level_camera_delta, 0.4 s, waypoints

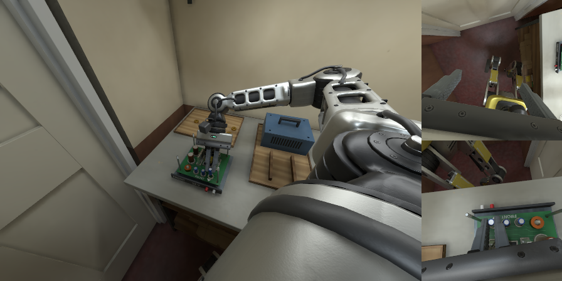R 0 382 290, -13 81 -58, -97 0 23, 11. L -305 83 -34, 0 100 0, 74 0 67, 110. Base. Head -42 42. Camera 449, 0 67 75, 100 0 0

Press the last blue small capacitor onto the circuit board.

R500518500500500500489
